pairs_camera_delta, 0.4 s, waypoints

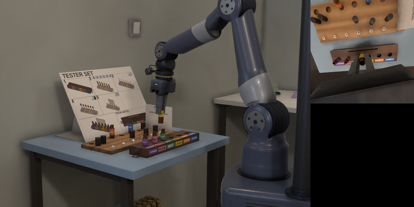R 20 27 1687, -10 97 21, 49 -13 86, 19. Base. Camera 1240, 0 -99 -16

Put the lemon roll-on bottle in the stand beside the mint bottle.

position x=+40 y=+38 z=+2 rotation rx=+0.2 ry=+0.3 rz=-0.2 grip=-19 | base forward=+0 left=+0 turn_left=+0.0
